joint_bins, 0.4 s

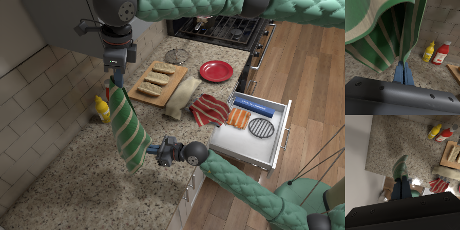R joints 99 6 -75 54 79 -98 42, 1007 75 973, 22 3 -98, 9 -100 -1, 2. L joints 29 8 -23 92 -5 -38 18, 1001 71 619, 96 -19 -19, -20 -98 -8, 2. Torso joints 866. Base. Camera 796 519 1366, 11 -64 -76, -99 -7 -8

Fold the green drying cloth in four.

123 155 129 173 127 134 163 0 148 161 103 133 175 98 95 2 128 128 128 128
